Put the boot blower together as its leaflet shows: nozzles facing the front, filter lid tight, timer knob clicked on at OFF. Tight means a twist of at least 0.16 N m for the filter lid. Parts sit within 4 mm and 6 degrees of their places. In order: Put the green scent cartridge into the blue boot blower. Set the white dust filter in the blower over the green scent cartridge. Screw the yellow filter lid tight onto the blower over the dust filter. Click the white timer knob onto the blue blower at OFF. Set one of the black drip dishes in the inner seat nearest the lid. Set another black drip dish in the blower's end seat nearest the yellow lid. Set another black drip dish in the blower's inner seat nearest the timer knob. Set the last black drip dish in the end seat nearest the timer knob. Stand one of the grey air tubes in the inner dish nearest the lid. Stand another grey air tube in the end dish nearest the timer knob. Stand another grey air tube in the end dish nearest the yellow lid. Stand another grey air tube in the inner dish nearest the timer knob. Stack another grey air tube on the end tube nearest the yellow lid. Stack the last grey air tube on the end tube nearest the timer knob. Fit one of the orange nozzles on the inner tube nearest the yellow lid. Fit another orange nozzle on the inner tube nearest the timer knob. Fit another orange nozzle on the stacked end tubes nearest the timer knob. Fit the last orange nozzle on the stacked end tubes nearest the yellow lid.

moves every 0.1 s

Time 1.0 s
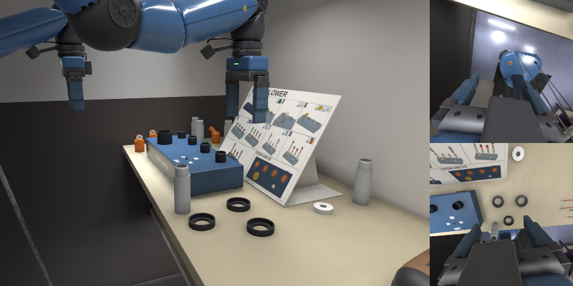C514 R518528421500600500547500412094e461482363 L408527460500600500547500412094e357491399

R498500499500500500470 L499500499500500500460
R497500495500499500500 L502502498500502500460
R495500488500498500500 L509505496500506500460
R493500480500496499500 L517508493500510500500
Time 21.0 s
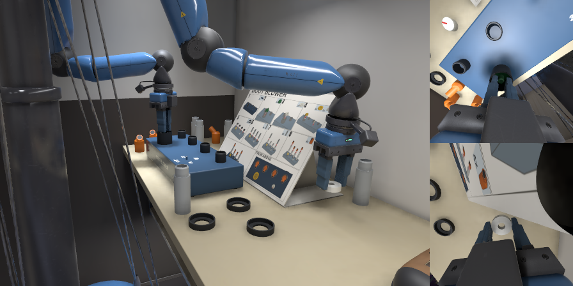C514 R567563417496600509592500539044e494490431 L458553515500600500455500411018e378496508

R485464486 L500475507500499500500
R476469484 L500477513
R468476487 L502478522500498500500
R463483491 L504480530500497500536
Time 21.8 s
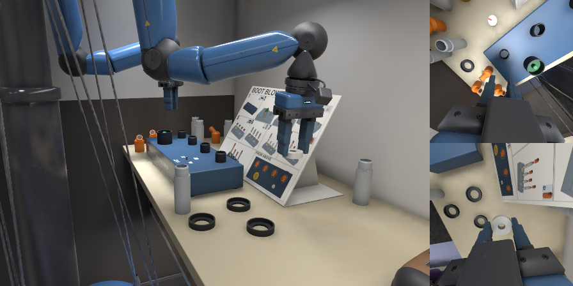C514 R543545419496600509593501538044e471496436 L461538543500600499463500407035e388496511

R484492546501501500500 L506496553501495500500
R486492551501502500500 L507497552501495500500
R487492552 L506497547500496500500
R487492553501501500500 L505497541500496500500
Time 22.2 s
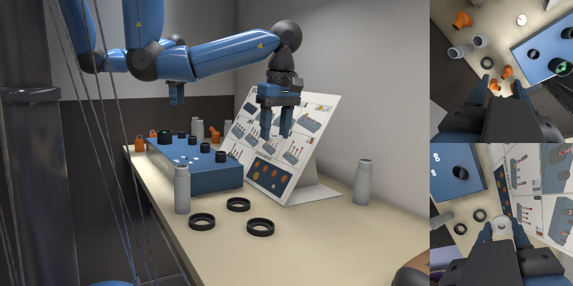C514 R537542441496600508593501536044e462496439 L464537565500600499470499405054e398494520

R487492553501501500500 L504497533501497500500
R487492553501501500500 L503498525501498500500
R486492552501501500500 L502498516
R484493551501502500500 L501499508
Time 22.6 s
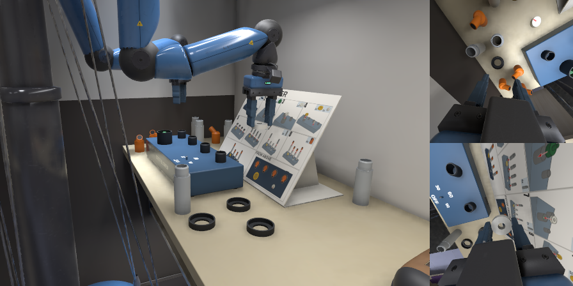C514 R531538464497600508594500534044e458496437 L465536575500600499472500404054e403492526

R479496547 L501499503
R474498543501501501500
R468501538501501501500
R463503534501501500500
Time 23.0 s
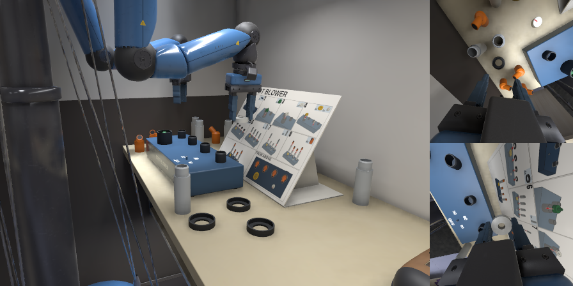C514 R519538482497600508595500532044e456496434 L466536575500600500472500404054e404491526

R457505530501501500500
R453507527501502501500
R452508525
R452508525501501501500
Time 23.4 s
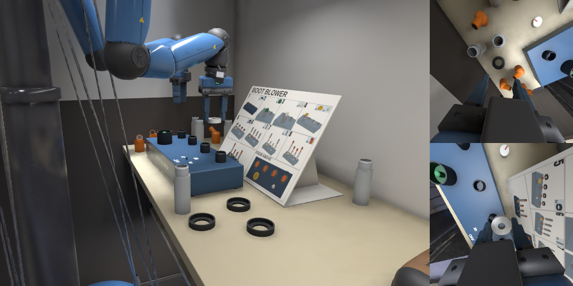C514 R498541494497600509595500530044e453495426 L466536575500600500472500404054e404491526

R451508526501501501500 L500500500
R451508526501501501500
R451508526501501501500
R452508525501502501500
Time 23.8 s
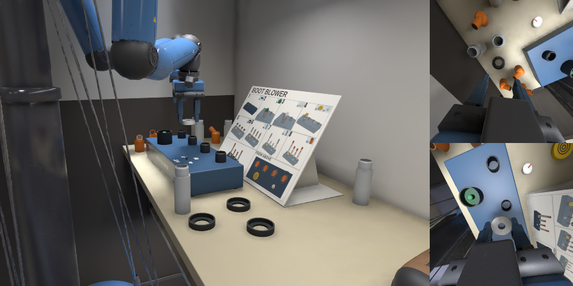C514 R477544505497600509596500529044e458494422 L466536575500600500472500404054e404491526

R456507524
R461506521
R468505517
R476505513500501501500
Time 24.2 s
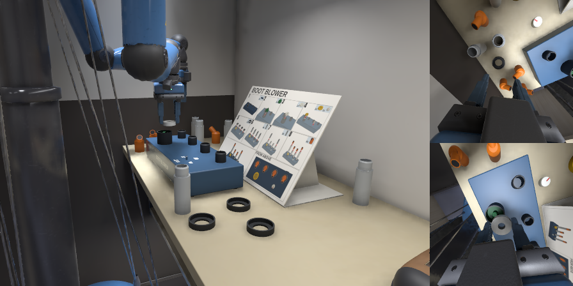C514 R461547513497599510596500527044e463495427 L466536575500600500472500404054e404491526

R485503509
R492501504
R496500502
hold
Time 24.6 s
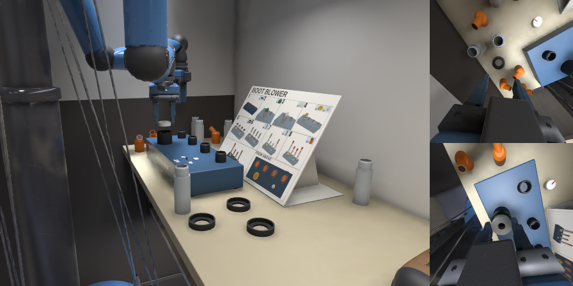C514 R458547515497599510596501527044e464496430 L466536575500600500472500404054e404491526

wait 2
R500501500
R500503500
R500505500
R500506500
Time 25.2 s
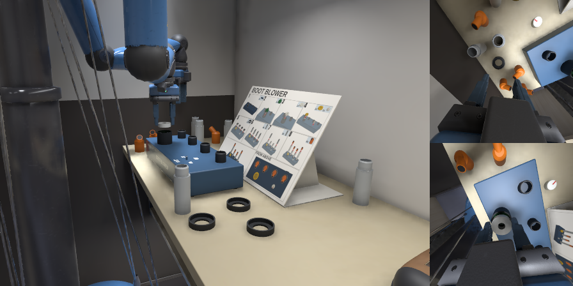C514 R458549515497599510596501527044e464496430 L466536575500600500472500404054e404491526

R500507499
R500509499
R500508500500500499500
R500507500
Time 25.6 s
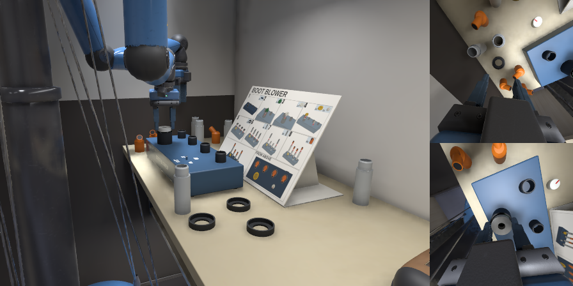C514 R458552515497600510596500527044e464496429 L466536575500600500472500404054e404491526

R500505501
R500503500
R500501500
hold
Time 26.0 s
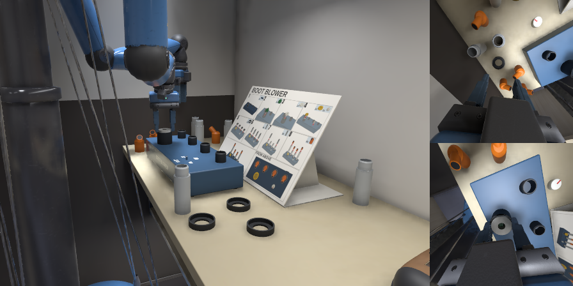C514 R458554515497600510596500527044e464496429 L466536575500600500472500404054e404491526

hold
R500500500500500500512
hold
hold
hold
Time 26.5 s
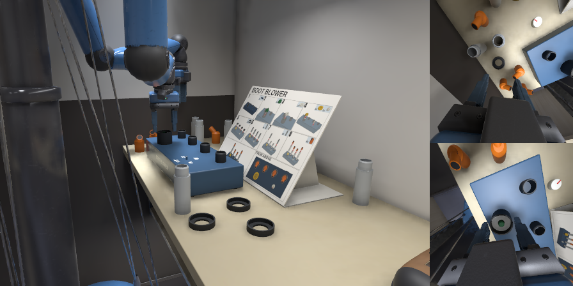C514 R458554515497600510596500527056e464496430 L466536575500600500472500404054e404491526

hold
hold
R501495502499504501500
R503489505499509501524
R507486508499515501500
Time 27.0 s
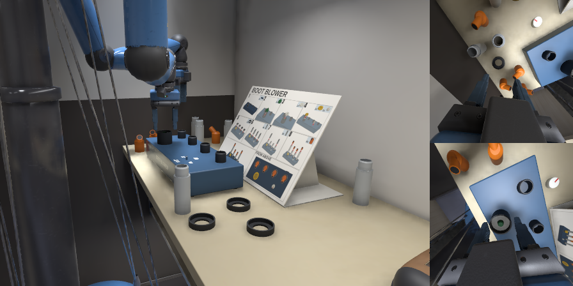C514 R459552516497600509598501520056e463496431 L466536575500600500472500404054e404491526

R511485510498520501500
R516483515497525501500
R521482517497529501500
R526484518497531501500
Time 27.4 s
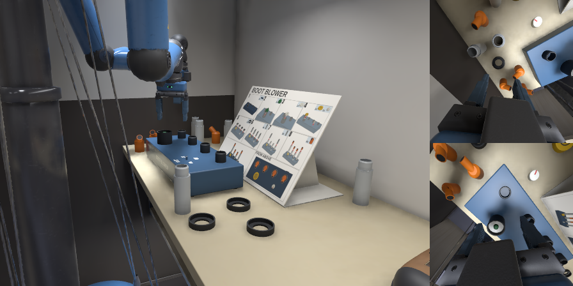C514 R466544522498600506599503483080e463496439 L466536575500600500472500404054e404491526

R530487519497531501500
R532489519497530501500
R532490518497530500500
R529491516497527499500
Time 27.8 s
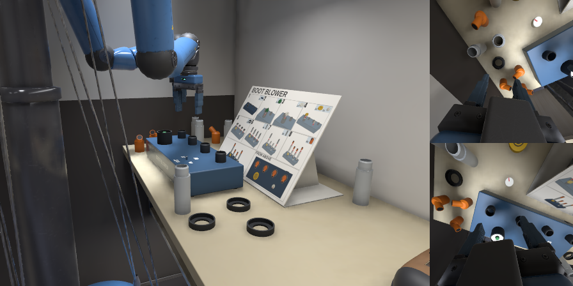C514 R480539530499600502580503440080e466495452 L466536575500600500472500404054e404491526

R525492514498522499500
R519494511499517500500
R515495508499512500500
R509496505500506499500
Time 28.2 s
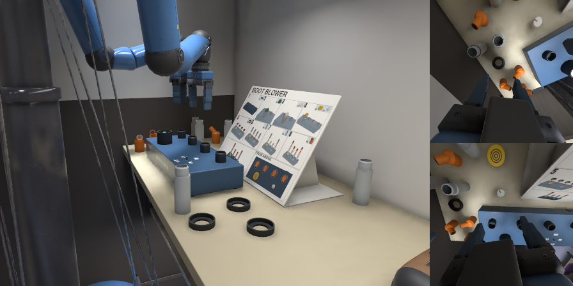C514 R489536535499600500561500420080e469493460 L466536575500600500472500404054e404491526

R504498503500502499500
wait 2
R500500500
hold
L500501500
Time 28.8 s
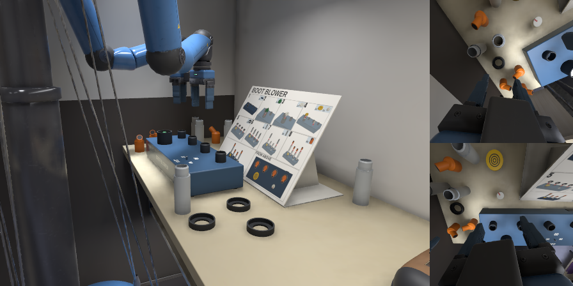C514 R490536536500600500559500419080e469493461 L466536575500600500472500404054e404491526

R500505500e500505500 L500505500e500505500
R500513500e500513500 L500513500e500513500
R500520499e500519499 L500520500e500519500
R500524500e500521499 L500524500e499521499
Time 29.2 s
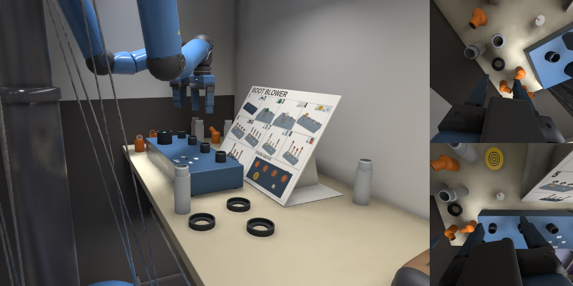C514 R490542536500600500559500419080e469498461 L466542575500600500472500404054e404496526

R500524500e500521499 L500524500e499521499
R500520500e500520500 L500520500e500521500
R500514500e500520501 L499513499e501520500
Re500512501 L499505499e501512500
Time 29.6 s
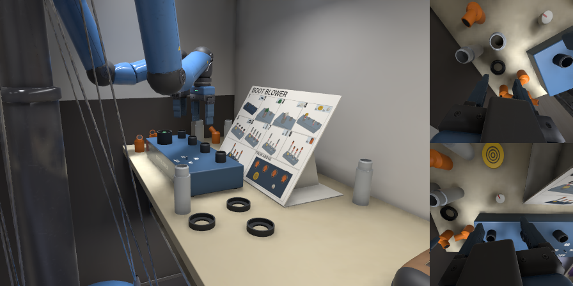C514 R490551536500600500559500419080e469507461 L466551575500600500472500404054e403506526

hold
hold
L500501500
hold
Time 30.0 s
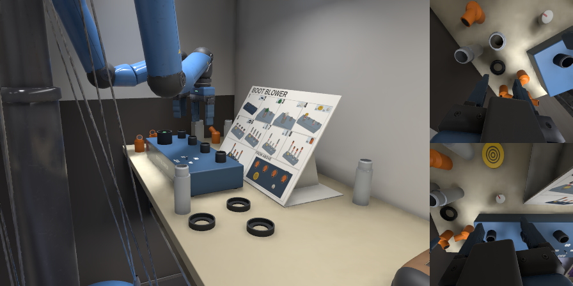C514 R490551536500600500559500419080e469508461 L465551575500600500472500404054e404506526

R501499500500499500500
R505496504500496500500
R511493508500493500500
R518489512500488500500
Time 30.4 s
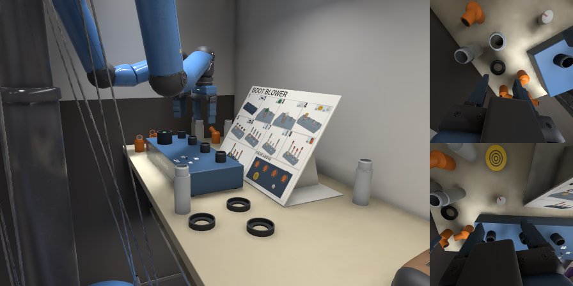C514 R493549538500600500564500423080e470507463 L466551575500600500472500404054e404506526

R524488516500484500500
R528493519500480500500
R530500520500477500500
R529510519500475500500
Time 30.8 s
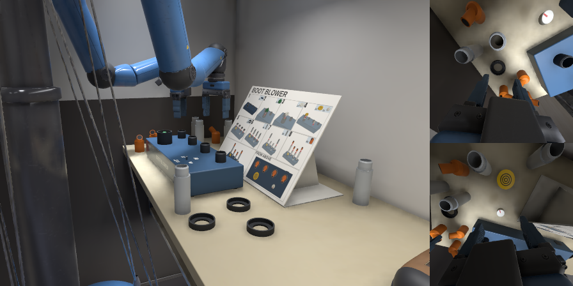C514 R504546546499600500584500445080e476503473 L466551575500600500472500404054e404506526

R526520518501475500500
R523532516501475500500
R521539515500476499500
R519538513500479499500
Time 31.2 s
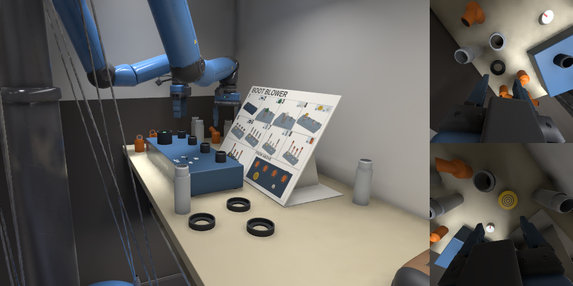C514 R515559553499600499598501480080e482498481 L466551575500600500472500404054e404506526

R516533511501482499500
R513526509501486500500
R509519506501490500500
R505511504501495499500
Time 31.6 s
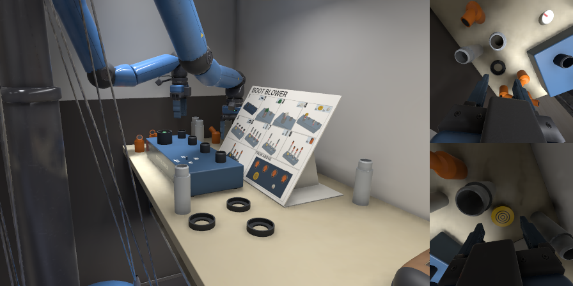C514 R521571557499600500600501502080e487493488 L466551575500600500472500404054e404506526

R502506502
R501502501500499500500
hold
hold
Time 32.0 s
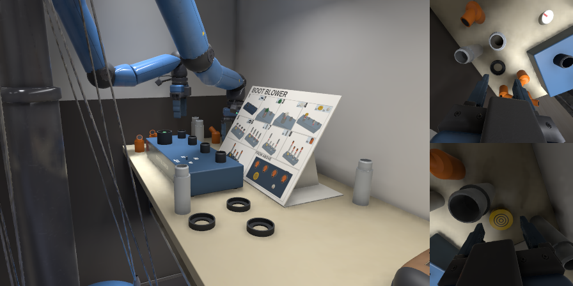C514 R522573558500600500600500504080e488491489 L466551575500600500472500404054e404506526

hold
R499505500
R499510499
R500512500
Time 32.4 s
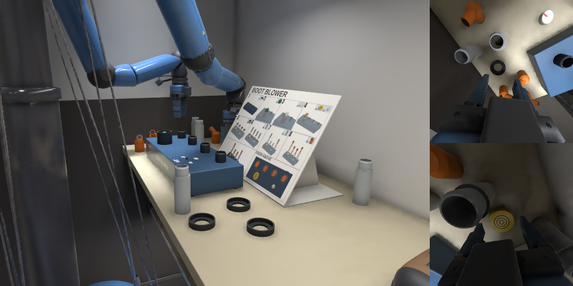C514 R522576557499600500600501504080e488491490 L466551575500600500472500404054e404506526

R500512501
R500512500
R499511499500500499474
R500507500
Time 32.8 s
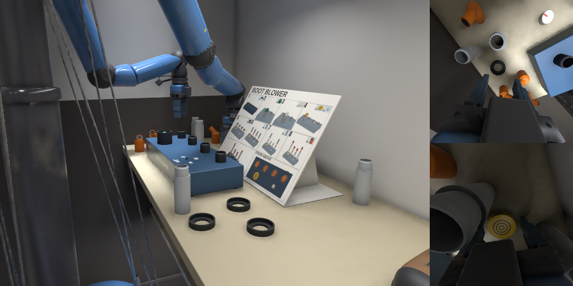C514 R522581558500600500600500504080e490488493 L466551575500600500472500404054e404506526

hold
hold
hold
hold
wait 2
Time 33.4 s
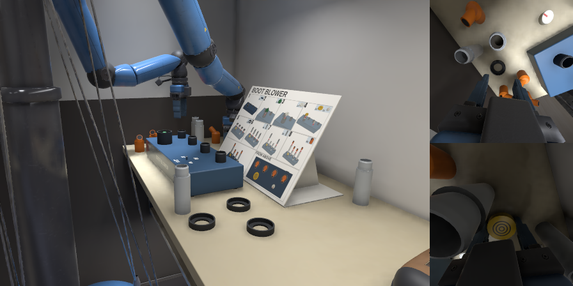C514 R522582558500600500600500504058e490488493 L466551575500600500472500404054e404506526

R499492500
R499483500
R498475498500498500500
R497469497500496501500
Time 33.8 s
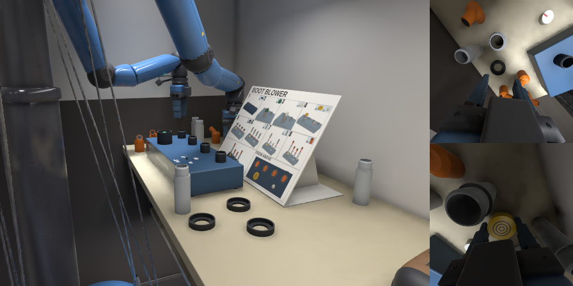C514 R521573557500600500600500506058e488492489 L466551575500600500472500404054e404506526

R494465495500491501500
R490463493500485500500
R485466490500478500500
R481471487500473500500
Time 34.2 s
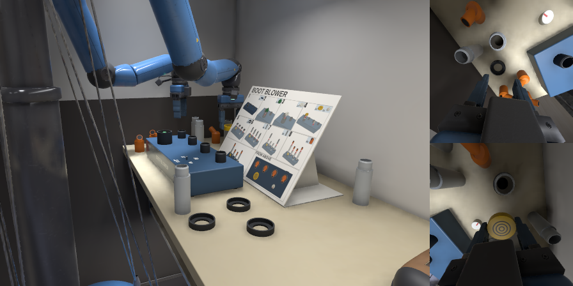C514 R516558554500600501595500532058e483498482 L466551575500600500472500404054e404506526

R478476485499468500500
R476479484499465500500
R475480483500464500500
R475481483500463500500
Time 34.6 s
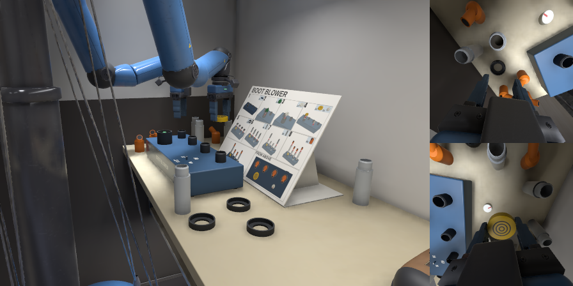C514 R506548547500600501565499576058e477503474 L466551575500600500472500404054e404506526

R475481483500463500500
R475481483500464500500
R475483484502464499500
R475486484504464498500
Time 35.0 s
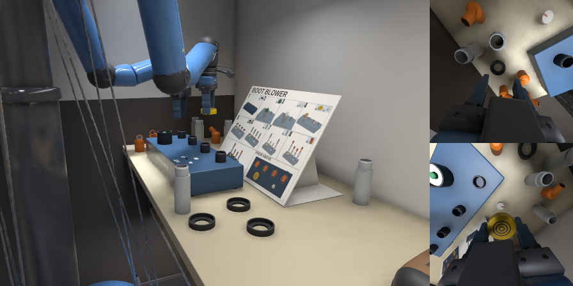C514 R495540540501600504515496599058e472506466 L466551575500600500472500404054e404506526

R475490484504464497500
R473494483504464497500
R472499482502464498500
R472503481500464498500
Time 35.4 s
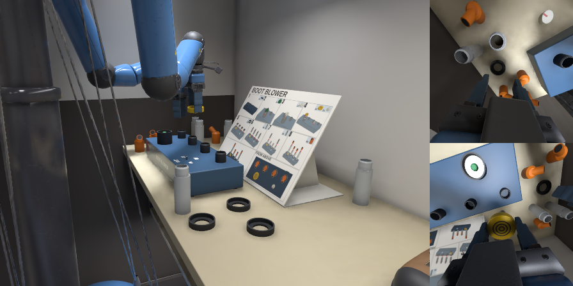C514 R482539532502600509460492591058e467509455 L466551575500600500472500404054e404506526

R472507481498464498500
R471509481498464498500
R471509480497464499500
R472508480497465499500
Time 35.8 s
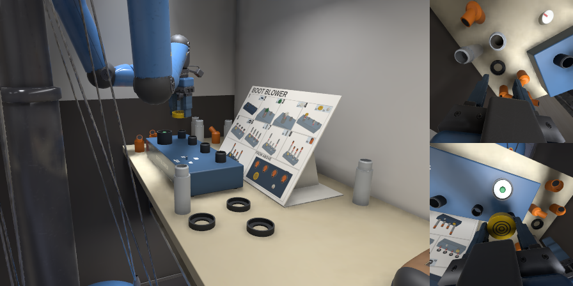C514 R470542523500600506418497557058e464511446 L466551575500600500472500404054e404506526

R474508481497469499500
R476507483498473500500
R481506487498478500500
R485505490498484500500
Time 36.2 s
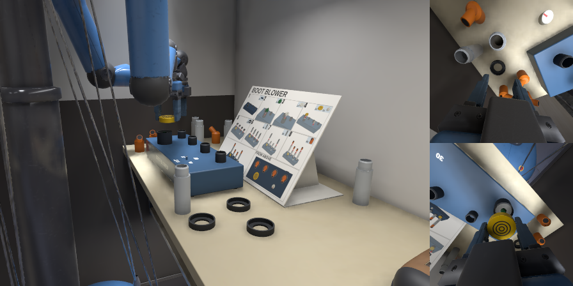C514 R460545517500600503402499522058e463511439 L466551575500600500472500404054e404506526

R490503493498491500500
R494501496499496500500
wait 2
R500500500
hold
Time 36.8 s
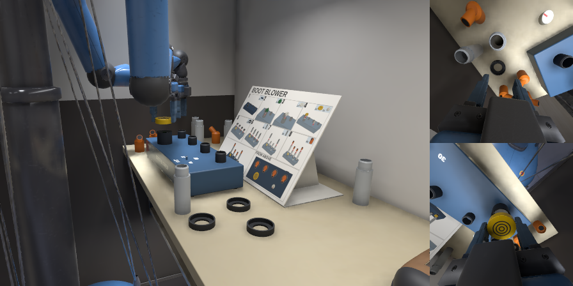C514 R458546515500600501401499516058e463511438 L466551575500600500472500404054e404506526

hold
R500501499
R501503499499500500500
R501506499
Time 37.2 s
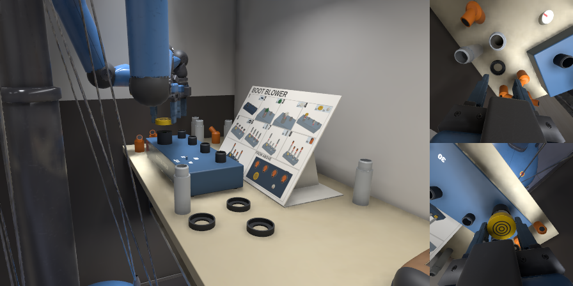C514 R458547515500600500401500516058e463511438 L466551575500600500472500404054e404506526

R500508499
R500510499
R500511499
R500511499
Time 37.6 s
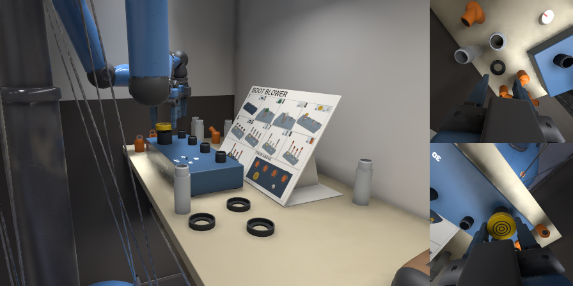C514 R458552514500600500401500516058e463511437 L466551575500600500472500404054e404506526

R500509500
R500507500
R500504500
R500502500
hold
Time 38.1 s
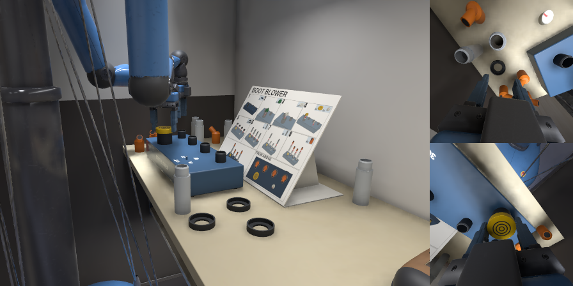C514 R458554514500600500401500516058e463511436 L466551575500600500472500404054e404506526

hold
R500501500500523500500
R500501500500546500500
R500501500500554500500
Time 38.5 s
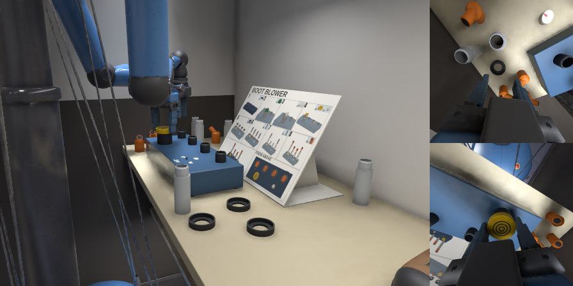C514 R458554515500600501417499556058e463511436 L466551575500600500472500404054e404506526

R500501500500556500500
R500501500499556500500
R500501500499555500500
R500501500500555500500
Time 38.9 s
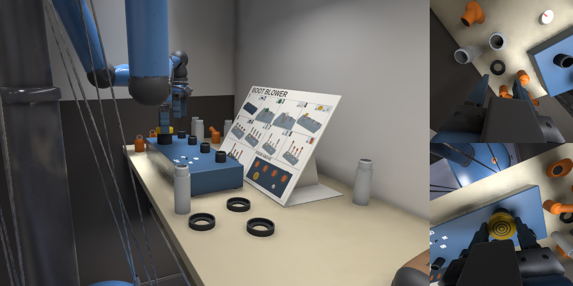C514 R458554515500600500486500599058e463511436 L466551575500600500472500404054e404506526

R501501500500556500500
R501501500500556500500
R501501500500555500500
R501501500500555501500
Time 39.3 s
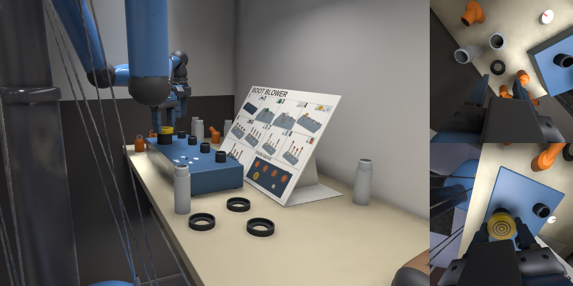C514 R458554515500600500556500583058e463511436 L465551575500600500472500404054e404506526

R501501499500556501500
R501501499500556500500
R501501499499555500500
R501501499500555501500
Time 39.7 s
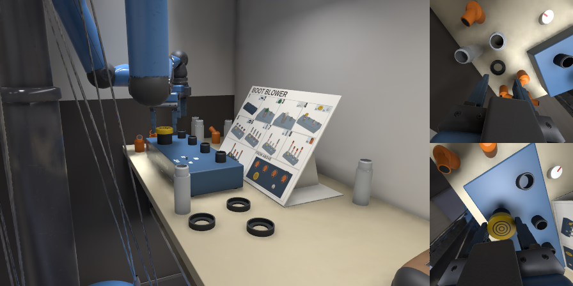C514 R458555515500600500600500504058e463511436 L465551575500600500472500404054e404506526

R500501499500556501500
R500501499499556501500
R500501499500555501500
R500501499500555501500
